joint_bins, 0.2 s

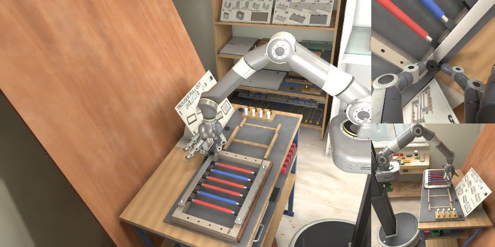R joints 12 50 10 87 -23 49 -34, 689 -53 955, 4 1 -100, 92 39 4, 31, tips 0 -28 176, 30 121 161, 0 26 178, -30 121 160. Torso joints 878. Base. Camera 372 1226 2060, 26 -78 -58, -97 -23 -12

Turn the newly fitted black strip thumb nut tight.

142 131 147 126 109 134 54 52 128 128 128 128 130 126 128 128 128 128 128 128 128 128 128 128
